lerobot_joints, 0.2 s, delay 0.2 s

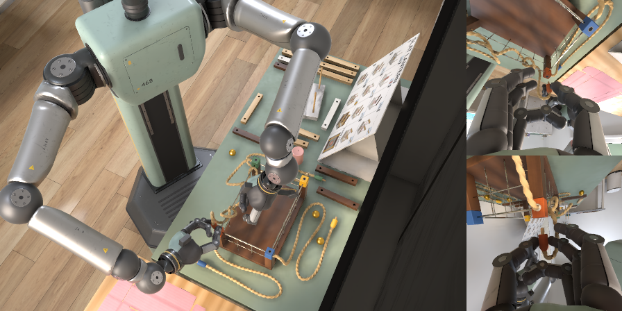R joints 87 49 -117 87 -12 61 -37, 518 -106 162, -25 91 -32, -96 -26 1, 11, tips 0 -16 145, 23 24 147, 0 12 146, -23 -21 97. L joints 106 14 -106 77 -69 37 -57, 554 -12 221, -21 -31 -93, 82 -57 0, 23, tips 0 21 145, 23 -24 147, 0 -19 147, -23 22 98. Torso joints 719. Base. Camera 1058 -304 1442, -46 25 -85, 55 83 -6
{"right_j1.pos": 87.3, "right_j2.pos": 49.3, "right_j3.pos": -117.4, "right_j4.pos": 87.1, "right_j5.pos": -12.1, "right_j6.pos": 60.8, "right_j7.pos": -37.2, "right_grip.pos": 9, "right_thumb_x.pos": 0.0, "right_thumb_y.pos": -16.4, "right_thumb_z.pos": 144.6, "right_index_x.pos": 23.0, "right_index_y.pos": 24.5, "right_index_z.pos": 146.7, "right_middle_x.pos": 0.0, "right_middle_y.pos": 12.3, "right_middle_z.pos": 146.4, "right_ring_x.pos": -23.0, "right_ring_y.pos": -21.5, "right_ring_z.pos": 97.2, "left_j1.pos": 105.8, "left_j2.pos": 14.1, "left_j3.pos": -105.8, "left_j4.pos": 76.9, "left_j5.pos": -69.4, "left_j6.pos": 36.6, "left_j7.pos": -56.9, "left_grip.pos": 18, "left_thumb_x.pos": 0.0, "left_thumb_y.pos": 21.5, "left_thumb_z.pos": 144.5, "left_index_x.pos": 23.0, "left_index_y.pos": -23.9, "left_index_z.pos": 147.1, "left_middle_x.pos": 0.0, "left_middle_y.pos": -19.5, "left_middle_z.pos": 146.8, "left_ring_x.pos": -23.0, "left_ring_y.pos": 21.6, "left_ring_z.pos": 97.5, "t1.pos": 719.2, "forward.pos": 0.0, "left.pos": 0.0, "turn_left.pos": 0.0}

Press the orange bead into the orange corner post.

{"right_j1.pos": 87.1, "right_j2.pos": 49.1, "right_j3.pos": -117.2, "right_j4.pos": 86.9, "right_j5.pos": -12.1, "right_j6.pos": 60.6, "right_j7.pos": -37.0, "right_grip.pos": 0, "right_thumb_x.pos": 0.0, "right_thumb_y.pos": -8.2, "right_thumb_z.pos": 141.6, "right_index_x.pos": 23.0, "right_index_y.pos": 24.6, "right_index_z.pos": 146.7, "right_middle_x.pos": 0.0, "right_middle_y.pos": 2.2, "right_middle_z.pos": 142.5, "right_ring_x.pos": -23.0, "right_ring_y.pos": -21.5, "right_ring_z.pos": 97.6, "left_j1.pos": 105.8, "left_j2.pos": 14.1, "left_j3.pos": -106.0, "left_j4.pos": 76.6, "left_j5.pos": -69.4, "left_j6.pos": 36.8, "left_j7.pos": -57.2, "left_grip.pos": 19, "left_thumb_x.pos": 0.0, "left_thumb_y.pos": 21.8, "left_thumb_z.pos": 144.8, "left_index_x.pos": 23.0, "left_index_y.pos": -24.0, "left_index_z.pos": 147.1, "left_middle_x.pos": 0.0, "left_middle_y.pos": -19.8, "left_middle_z.pos": 146.9, "left_ring_x.pos": -23.0, "left_ring_y.pos": 21.6, "left_ring_z.pos": 98.3, "t1.pos": 719.2, "forward.pos": 0.1, "left.pos": 0.1, "turn_left.pos": 0.0}
